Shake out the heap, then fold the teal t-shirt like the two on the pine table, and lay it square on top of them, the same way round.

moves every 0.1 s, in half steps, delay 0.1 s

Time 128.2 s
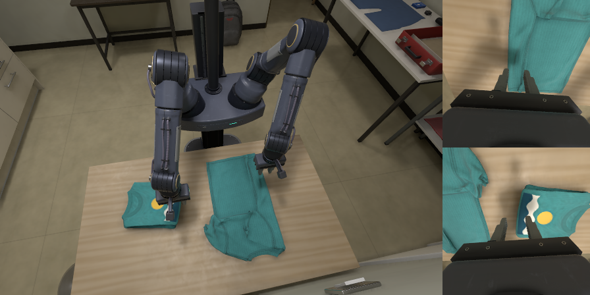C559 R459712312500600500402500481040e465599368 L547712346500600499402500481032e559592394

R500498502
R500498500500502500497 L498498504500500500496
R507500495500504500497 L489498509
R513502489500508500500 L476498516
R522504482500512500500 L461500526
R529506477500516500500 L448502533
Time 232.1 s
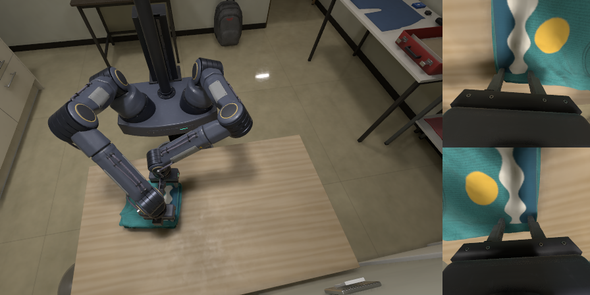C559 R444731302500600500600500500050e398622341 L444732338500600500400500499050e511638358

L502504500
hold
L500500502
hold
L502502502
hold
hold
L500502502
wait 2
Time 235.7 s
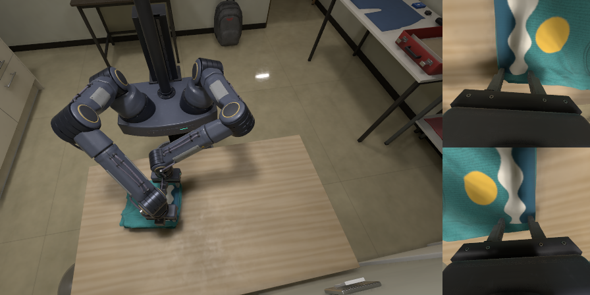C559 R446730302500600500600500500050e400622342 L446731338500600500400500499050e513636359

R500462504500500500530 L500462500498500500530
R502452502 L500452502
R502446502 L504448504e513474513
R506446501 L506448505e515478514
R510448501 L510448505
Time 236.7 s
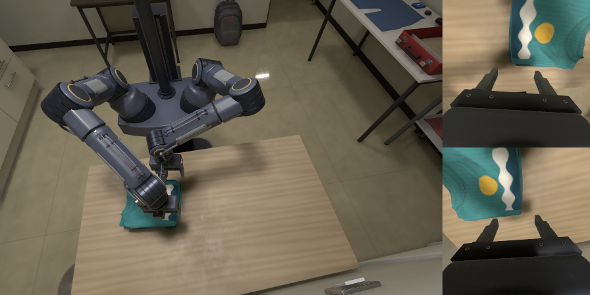C559 R451705301500600500600500500080e398611347 L450706340500600499400500500080e519622367

R522464500 L519462510
R516472502 L517470510
R512480501 L511480507
R506490501 L506490505
hold
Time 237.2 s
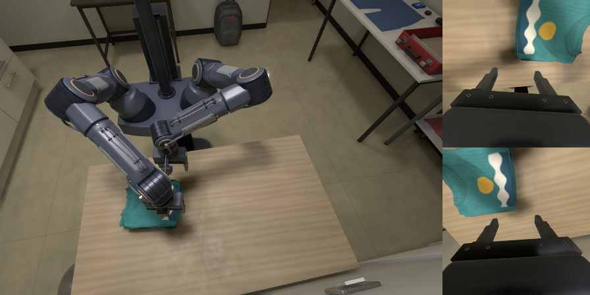C559 R456697301500600500600500500080e401609349 L455698342500600499400500499080e524616373

hold
L498500502
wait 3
L498498500
hold
L498500502
hold
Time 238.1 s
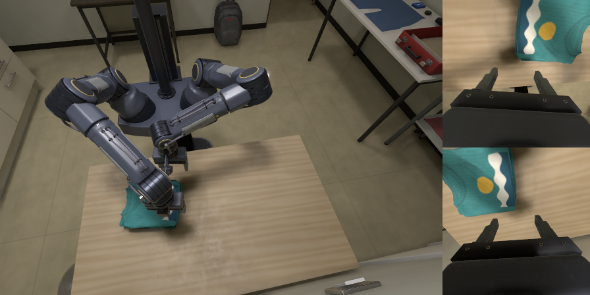C559 R456697301500600500600500500080e401609349 L455698342500600499400500499080e524616373

hold
R490494503500502500530 L506494503500500500530
R477488506500504500500 L514490503
R465482509500508500500 L523486506
R453476507500512500500 L529482507
R443472508500514500500 L537478508e529494527
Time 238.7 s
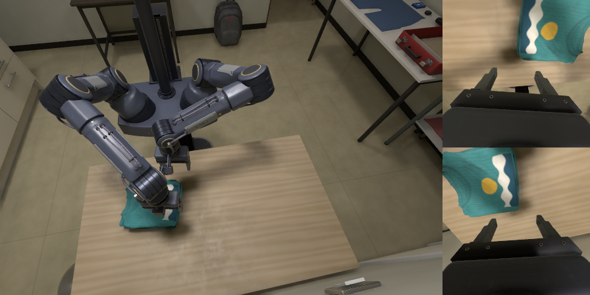C559 R451695302500600500600500496101e396605351 L459695343500600499400500500097e527614376

R437470510500514500500 L541476508e533494529
R435470512500514500500 L544474506
R433468511500514500500 L546474507
R435470512502514500500 L543474508
R435468512502514500500 L546474507
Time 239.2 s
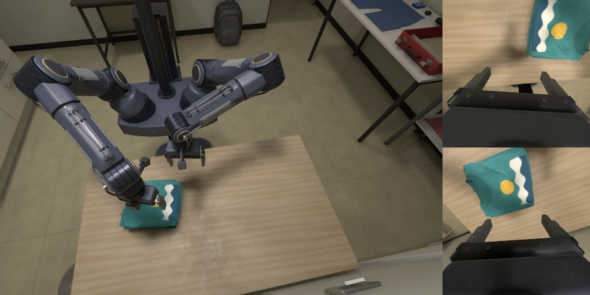C559 R433687304500600499598500482110e383596359 L471689344500600499400500500110e536610386

R435468512500516500500 L544474506
R435468510500516500500 L543474508e523494534
R435470510500514500500 L543474508
R435470510500514500500 L546476507
R435470512500514502500 L543474508
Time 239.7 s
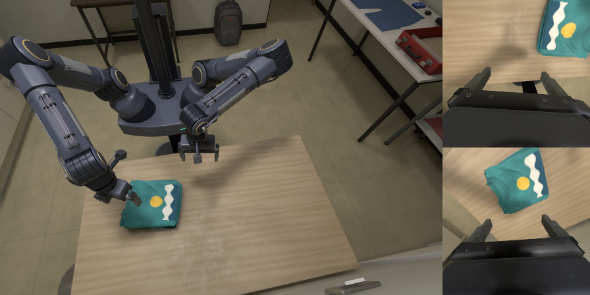C559 R415679307501600500595499468110e372590368 L483682346500600499400500500110e542607398

R435470512500514502500 L541474508
R437470512502514500500 L542474506
R435468510502514500500 L544474506502500500500e513496531
R441472508500514500500 L540478506e511498527
R451476509500512500500 L533482507e508496523
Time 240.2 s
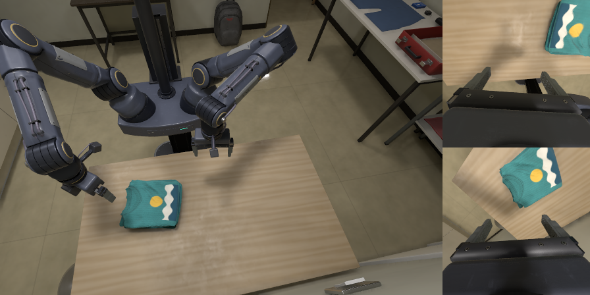C559 R399671309500600500590500457110e366587375 L494676347499600500400499500110e544604406

R463482508500508500500 L525484507
R473488505500506500500 L518488504
R486494503
R496496502 L502498502
hold
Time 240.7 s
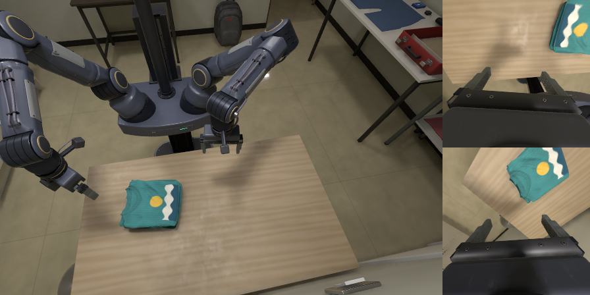C559 R390667310500600500587500450110e363585380 L500672348499600500400499500110e546603411

hold
hold
hold
hold
hold
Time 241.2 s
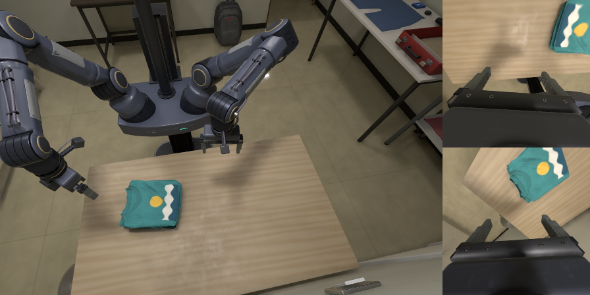C559 R390667310500600500587500450110e363585380 L500672348499600500400499500110e546603411

hold
hold
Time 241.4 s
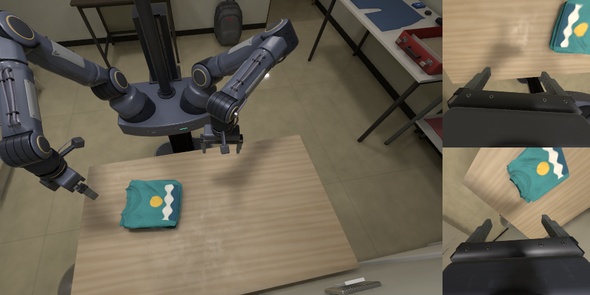C559 R390667310500600500587500450110e363585380 L500672348499600500400499500110e546603411

hold
hold
hold
hold
hold
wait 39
done
